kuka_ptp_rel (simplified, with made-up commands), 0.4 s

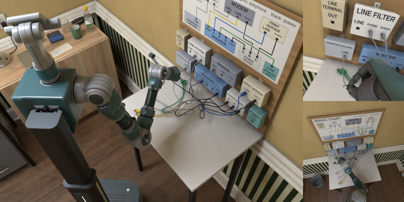R joints -4 18 29 122 11 -82 49, 451 -414 172, 37 19 -91, 50 -87 3, 0, tips 15 41 123, 17 53 125, 6 46 63, -10 43 56, -22 41 51. Torso joints 866. Base. Camera -626 -485 1248, 64 11 -76, 8 -99 -8

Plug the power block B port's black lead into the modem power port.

PTP_REL {A1 -9.24, A2 -1.21, A3 0.01, A4 -5.18, A5 13.54, A6 15.59, A7 -12.20}
